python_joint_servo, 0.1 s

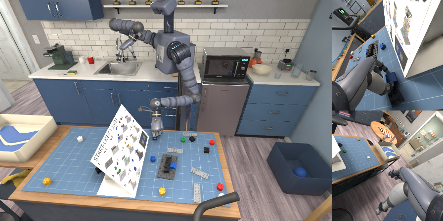R joints 112 16 -79 126 82 -104 107, 373 11 447, 0 0 -100, 100 0 0, 96, tips 15 -12 123, 21 106 124, 4 106 125, -13 107 122, -28 104 102. L joints -20 11 7 119 -22 -86 68, 334 394 33, 0 0 -100, -33 -94 0, 13, tips 14 -27 124, 17 -67 125, 7 -43 66, -10 -41 58, -21 -41 53. Torso joints 904. Base. Camera 599 1169 819, -33 -75 -57, -91 41 -1
right.servo_j([1.953, 0.285, -1.381, 2.199, 1.428, -1.808, 1.873])
right.gripper.move(0.096)
right.move_thumb(0.015, -0.012, 0.123)
right.move_index(0.021, 0.106, 0.124)
right.move_middle(0.004, 0.106, 0.125)
right.move_ring(-0.013, 0.107, 0.122)
right.move_little(-0.028, 0.104, 0.102)
left.servo_j([-0.355, 0.194, 0.124, 2.080, -0.379, -1.498, 1.188])
left.gripper.move(0.013)
left.move_thumb(0.014, -0.027, 0.124)
left.move_index(0.017, -0.067, 0.125)
left.move_middle(0.007, -0.043, 0.066)
left.move_ring(-0.010, -0.041, 0.058)
left.move_little(-0.021, -0.041, 0.053)
torso.move(0.904)
base.move(0.000, 0.000, 0.000)

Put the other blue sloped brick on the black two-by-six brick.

right.servo_j([1.953, 0.285, -1.381, 2.198, 1.429, -1.808, 1.872])
left.servo_j([-0.349, 0.216, 0.134, 2.129, -0.355, -1.552, 1.169])
left.gripper.move(0.000)
left.move_thumb(0.020, -0.063, 0.108)
left.move_index(0.021, -0.030, 0.107)
left.move_middle(0.007, -0.043, 0.064)
left.move_ring(-0.010, -0.042, 0.057)
left.move_little(-0.021, -0.040, 0.052)
